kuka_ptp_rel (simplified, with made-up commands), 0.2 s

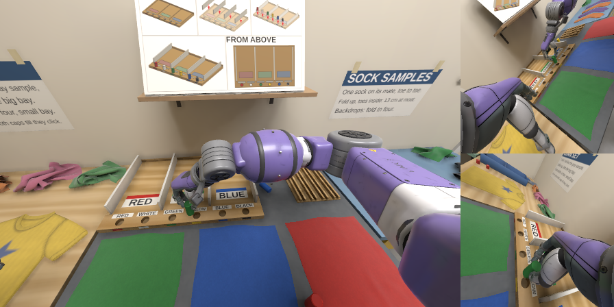R joints 101 47 -83 121 52 -63 43, 486 -64 96, 0 0 -100, 82 57 0, 16, tips 15 30 124, 24 63 125, 6 59 125, -10 43 55. L joints 56 99 -26 123 114 -53 -27, 400 300 202, 0 0 -100, -64 77 0, 96, tips 15 12 123, 21 -106 124, 4 -106 125, -13 -107 122. Torso joints 398. Base. Head -28 36. Camera 175 -41 493, 71 -38 -59, -47 -88 0

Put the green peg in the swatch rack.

R: PTP_REL {A1 1.37, A2 -6.24, A3 -1.59, A4 -5.49, A5 0.24, A6 0.27, A7 -0.27}
R: GRIP(0.9)
L: PTP_REL {A1 0.01, A2 -0.02, A3 0.02, A4 -0.08, A5 0.05, A6 -0.05, A7 -0.06}
